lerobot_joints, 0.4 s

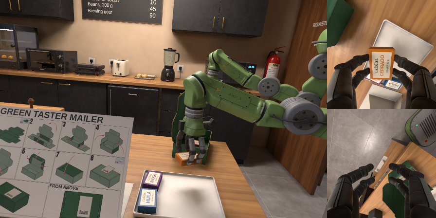R joints 13 10 84 25 69 -151 -85, 576 -288 980, 10 7 -99, -73 68 -3, 34, tips 18 -25 146, 18 25 146, -18 25 147, -18 -25 146. L joints 5 0 88 19 50 -136 -5, 552 242 893, 0 1 -100, -64 77 1, 49, tips 19 32 146, 18 -33 146, -18 -33 146, -18 32 146. Torso joints 647. Base. Camera 450 873 1243, 30 -91 -28, -94 -34 8
{"right_j1.pos": 13.0, "right_j2.pos": 10.0, "right_j3.pos": 83.7, "right_j4.pos": 25.3, "right_j5.pos": 68.5, "right_j6.pos": -150.9, "right_j7.pos": -84.6, "right_grip.pos": 27, "right_thumb_x.pos": 18.2, "right_thumb_y.pos": -25.1, "right_thumb_z.pos": 146.2, "right_index_x.pos": 18.4, "right_index_y.pos": 24.8, "right_index_z.pos": 146.3, "right_middle_x.pos": -18.4, "right_middle_y.pos": 24.7, "right_middle_z.pos": 146.6, "right_ring_x.pos": -18.4, "right_ring_y.pos": -24.7, "right_ring_z.pos": 146.5, "left_j1.pos": 5.1, "left_j2.pos": -0.3, "left_j3.pos": 87.6, "left_j4.pos": 19.4, "left_j5.pos": 50.2, "left_j6.pos": -135.5, "left_j7.pos": -4.8, "left_grip.pos": 39, "left_thumb_x.pos": 18.9, "left_thumb_y.pos": 32.2, "left_thumb_z.pos": 145.8, "left_index_x.pos": 18.4, "left_index_y.pos": -32.7, "left_index_z.pos": 145.9, "left_middle_x.pos": -18.4, "left_middle_y.pos": -32.6, "left_middle_z.pos": 146.0, "left_ring_x.pos": -18.4, "left_ring_y.pos": 32.3, "left_ring_z.pos": 146.0, "t1.pos": 646.7, "forward.pos": 0.0, "left.pos": 0.0, "turn_left.pos": 0.0}

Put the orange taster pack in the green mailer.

{"right_j1.pos": 13.1, "right_j2.pos": 10.2, "right_j3.pos": 84.8, "right_j4.pos": 23.9, "right_j5.pos": 68.2, "right_j6.pos": -150.5, "right_j7.pos": -85.0, "right_grip.pos": 27, "right_thumb_x.pos": 18.2, "right_thumb_y.pos": -25.2, "right_thumb_z.pos": 146.2, "right_index_x.pos": 18.4, "right_index_y.pos": 24.9, "right_index_z.pos": 146.2, "right_middle_x.pos": -18.4, "right_middle_y.pos": 24.8, "right_middle_z.pos": 146.5, "right_ring_x.pos": -18.4, "right_ring_y.pos": -24.5, "right_ring_z.pos": 146.4, "left_j1.pos": -6.5, "left_j2.pos": 6.9, "left_j3.pos": 81.9, "left_j4.pos": 18.9, "left_j5.pos": 52.0, "left_j6.pos": -137.1, "left_j7.pos": -12.4, "left_grip.pos": 27, "left_thumb_x.pos": 18.9, "left_thumb_y.pos": 20.4, "left_thumb_z.pos": 142.8, "left_index_x.pos": 18.4, "left_index_y.pos": -14.6, "left_index_z.pos": 141.4, "left_middle_x.pos": -18.4, "left_middle_y.pos": -14.5, "left_middle_z.pos": 141.9, "left_ring_x.pos": -18.4, "left_ring_y.pos": 13.2, "left_ring_z.pos": 141.5, "t1.pos": 643.9, "forward.pos": 0.0, "left.pos": 0.0, "turn_left.pos": 0.0}
